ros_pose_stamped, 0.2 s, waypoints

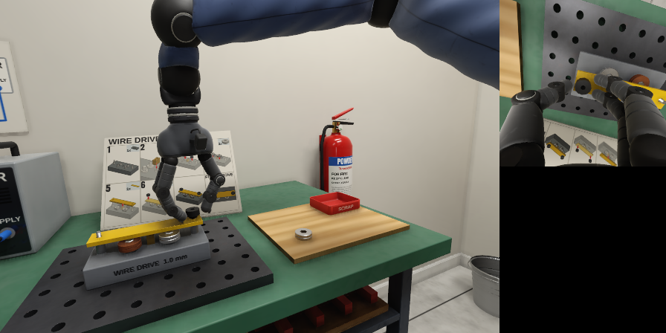R 601 -576 99, 0 0 -100, 77 63 0, 36, tips 0 -30 177, 15 29 178, -15 28 178. Base. Camera 408 -115 266, 14 -97 -18, -99 -13 -6
pose: {position: {x: 0.6008, y: -0.5763, z: 0.0985}, orientation: {x: 0.428, y: 0.904, z: 0.000, w: 0.000}}
gripper: {position: 0.0360}
thumb: {thumb_x: 0.0000, thumb_y: -0.0299, thumb_z: 0.1765}
index: {index_x: 0.0152, index_y: 0.0288, index_z: 0.1778}
middle: {middle_x: -0.0152, middle_y: 0.0284, middle_z: 0.1778}
base: {forward: 0.0000, left: 0.0000, turn_left: 0.000}

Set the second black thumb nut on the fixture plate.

pose: {position: {x: 0.5988, y: -0.5767, z: 0.0975}, orientation: {x: 0.602, y: 0.798, z: 0.001, w: 0.000}}
gripper: {position: 0.0209}
thumb: {thumb_x: 0.0000, thumb_y: -0.0199, thumb_z: 0.1765}
index: {index_x: 0.0152, index_y: 0.0193, index_z: 0.1778}
middle: {middle_x: -0.0152, middle_y: 0.0189, middle_z: 0.1778}
